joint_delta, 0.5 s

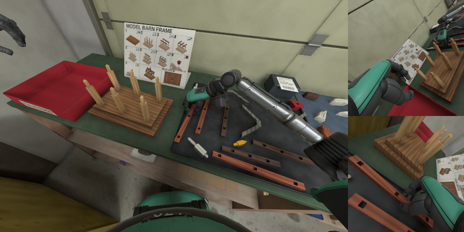R joints 47 48 -43 106 76 -68 -27, 488 -126 24, 1 0 -100, 39 92 1, 15, tips 15 35 126, 21 66 128, 3 64 127, -10 40 66, -22 39 59. L joints 80 64 -34 62 115 -94 -56, 538 420 302, 18 -30 -94, -48 81 -34, 27, tips 15 -26 125, 24 -68 125, 6 -68 126, -10 -40 66, -21 -39 60. Torso joints 237. Base. Camera 137 -7 442, 62 -6 -78, -8 -100 1

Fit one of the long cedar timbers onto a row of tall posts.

R549500523523523446548486t500522493i500492498m501488495r500500500l501500499 L500500500500500500500501t500500500i500499501m500499500l500500500 B500500500
